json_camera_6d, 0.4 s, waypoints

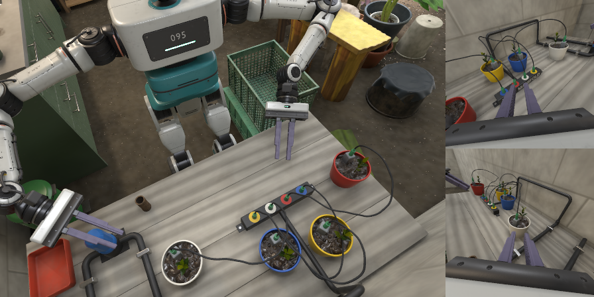R -278 232 630, 86 45 24, -29 82 -50, 23. L 189 23 769, -8 100 -3, -99 -8 12, 23. Camera 804, -6 -54 -84
{"right": {"position": [-0.278, 0.232, 0.630], "rotation": [0.425, -0.354, -0.833, -0.290, 0.819, -0.496], "gripper": 0.023}, "left": {"position": [0.189, 0.023, 0.769], "rotation": [-0.118, -0.038, -0.992, -0.990, -0.075, 0.120], "gripper": 0.023}}

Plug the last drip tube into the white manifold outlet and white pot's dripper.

{"right": {"position": [-0.279, 0.233, 0.630], "rotation": [0.425, -0.353, -0.834, -0.290, 0.819, -0.495], "gripper": 0.023}, "left": {"position": [0.190, 0.022, 0.768], "rotation": [-0.119, -0.037, -0.992, -0.990, -0.076, 0.121], "gripper": 0.023}}
